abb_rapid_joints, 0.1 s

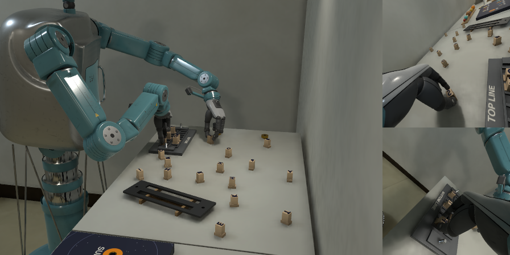R joints 39 21 -56 114 44 -73 -9, 378 18 42, 1 1 -100, 27 96 1, 6, tips 15 32 124, 16 61 126, 6 45 62. L joints 78 27 -90 68 104 -42 -23, 557 71 31, -21 -14 -97, -57 82 1, 13, tips 16 -27 124, 15 -66 126, 6 -43 74. Torso joints 267. Base. Camera 460 -1396 564, 1 95 -32, 100 -2 0
T_ROB_R: MoveAbsJ [38.6,20.7,-55.9,113.8,43.6,-73.1,-9.0], vmax, fine, tool0;
T_ROB_R: g_MoveTo 6.0;
T_ROB_R: Set_thumb [15.5,31.7,124.2];
T_ROB_R: Set_index [16.0,60.7,125.6];
T_ROB_R: Set_middle [6.3,44.8,62.5];
T_ROB_L: MoveAbsJ [77.6,27.4,-90.5,68.5,104.4,-42.2,-22.9], vmax, fine, tool0;
T_ROB_L: g_MoveTo 12.7;
T_ROB_L: Set_thumb [15.8,-26.9,124.2];
T_ROB_L: Set_index [15.5,-65.8,125.6];
T_ROB_L: Set_middle [6.4,-43.4,74.1];
Set_torso [267.2];
Set_base [0.0,0.0,0.0];

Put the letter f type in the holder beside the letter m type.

T_ROB_R: MoveAbsJ [38.6,20.7,-55.9,114.0,43.6,-73.1,-9.0], vmax, fine, tool0;
T_ROB_R: g_MoveTo 8.5;
T_ROB_R: Set_thumb [15.6,30.4,124.1];
T_ROB_R: Set_index [15.8,62.0,125.5];
T_ROB_R: Set_middle [6.3,44.8,62.4];
T_ROB_L: MoveAbsJ [77.5,27.4,-90.5,68.5,104.4,-42.1,-23.0], vmax, fine, tool0;
T_ROB_L: g_MoveTo 6.8;
T_ROB_L: Set_thumb [14.8,-30.9,124.2];
T_ROB_L: Set_index [15.5,-59.8,125.6];
T_ROB_L: Set_middle [6.4,-43.5,74.3];
